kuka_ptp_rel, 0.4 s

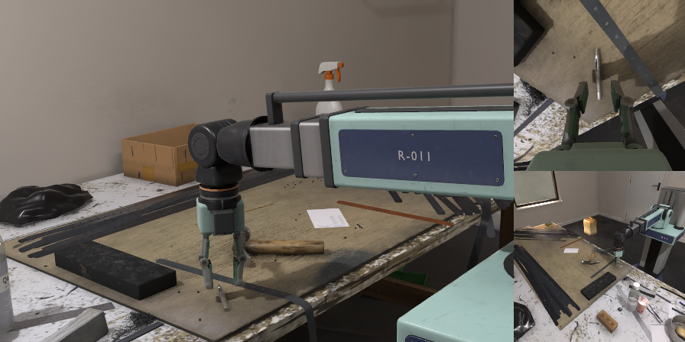R joints 2 84 37 70 0 -84 36, 614 -18 42, 0 0 -100, -62 -79 0, 36. Torso joints 561. Camera -165 758 493, 65 -72 -24, -75 -66 -3

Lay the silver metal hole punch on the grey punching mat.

PTP_REL {A1 -0.01, A2 -2.13, A3 3.4, A4 3.2, A5 0.00, A6 2.12, A7 0.03}
GRIP(30.5)
